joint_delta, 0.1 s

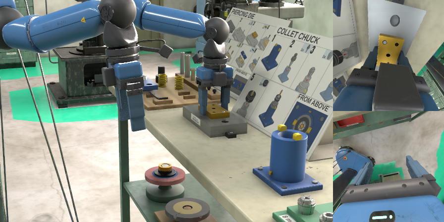R joints 8 19 88 1 -100 132, 574 -283 139, 13 -1 -99, 64 -76 9, 94. L joints -3 30 52 0 -82 -45, 603 188 35, 0 0 -100, -75 -66 0, 56. Torso joints 830. Base. Camera 1061 -1270 489, -37 88 -29, 92 38 0

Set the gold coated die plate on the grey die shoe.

L500499501501500500511 B500500500
